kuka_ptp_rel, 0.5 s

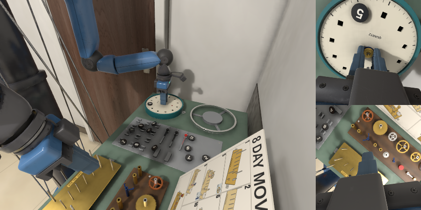R joints 21 -20 140 25 -105 -53, 345 -219 189, 34 31 -89, 67 -74 0, 0. L joints 14 -9 108 0 -99 166, 369 290 41, 0 0 -100, -1 100 0, 18. Torso joints 792. Base. Camera 544 -371 477, -25 79 -56, 96 29 -2

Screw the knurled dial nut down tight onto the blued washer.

R: PTP_REL {A1 -0.06, A2 0.02, A3 -0.02, A4 -0.03, A5 0.01, A6 0.05}
L: PTP_REL {A1 -0.09, A2 0.02, A3 -0.26, A4 -0.10, A5 0.24, A6 -26.70}
L: GRIP(0.3)
